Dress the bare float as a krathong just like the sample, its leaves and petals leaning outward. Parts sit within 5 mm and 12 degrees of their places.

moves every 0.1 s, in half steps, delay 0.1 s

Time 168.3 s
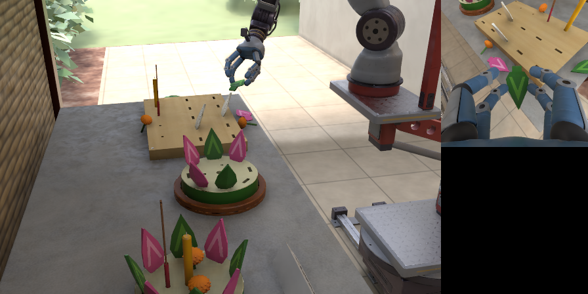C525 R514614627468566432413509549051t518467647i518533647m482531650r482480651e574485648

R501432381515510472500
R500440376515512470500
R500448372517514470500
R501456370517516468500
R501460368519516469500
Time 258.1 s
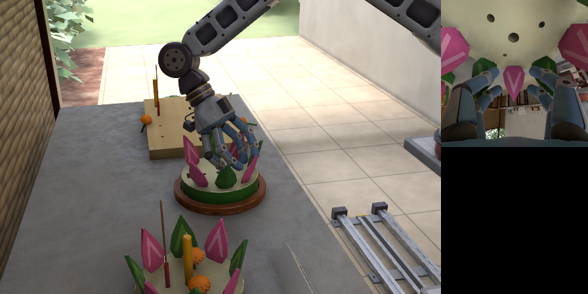C525 R510616479551580467555499583050t518467646i518533646m482531647r482469647e559515502

R500404500
R502396500
R502400500
R500414500
R500430500
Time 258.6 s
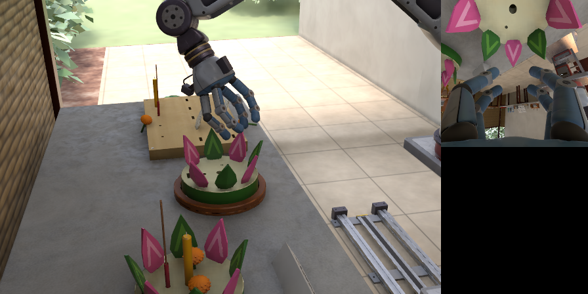C525 R510591479551580467555499583050t518467646i518533646m482531647r482469647e566506503

R500450500
R500468500
R500484500
R500494500
hold
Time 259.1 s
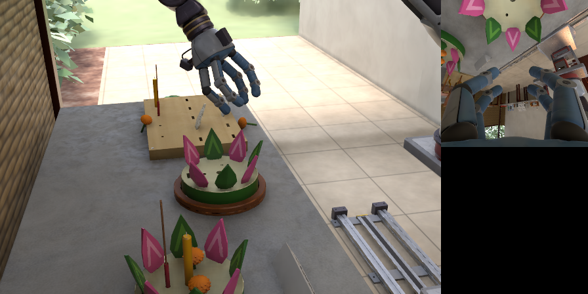C525 R510583479551580467555499583050t518467646i518533646m482531647r482469647e568504503

R500500500
hold
B500499500
B500495500
B500487500
B500477500
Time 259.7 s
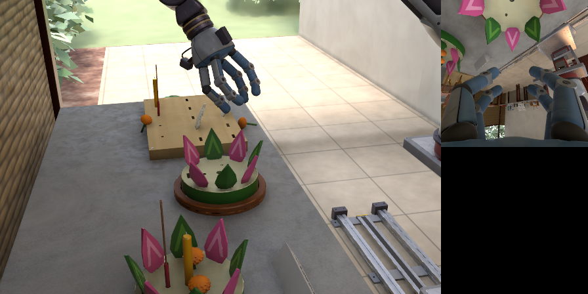C525 R510583481551580467555499583050t518467646i518533646m482531647r482469647e568504504

B500467500
B500458499
B500450499
B500442499
B500436500
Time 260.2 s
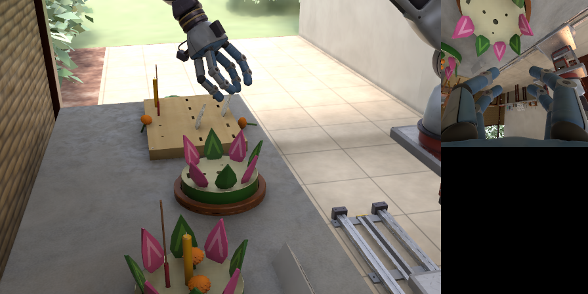C525 R505583502551580467555499583050t518467646i518533646m482531647r482469647e564504526

B500432500
B499429500
B499426499
B500424499
B501424499
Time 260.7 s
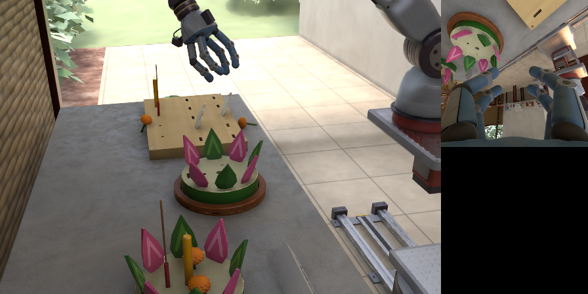C525 R498583542551580467556499583050t518467646i518533646m482531647r482469647e557504562

B500426500
B499430500
B500434500
B501440499
B500446499
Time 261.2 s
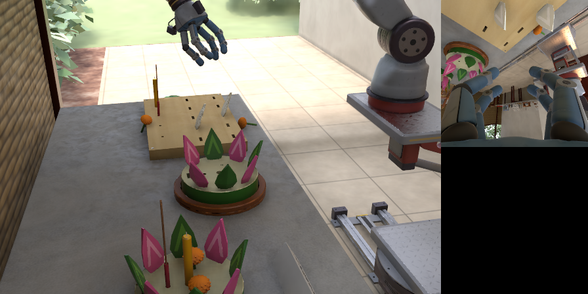C525 R492583572551580467556499583050t518467646i518533646m482531647r482469647e550504596

B499454499
B500462500
B500471500
B500481500
B500491500
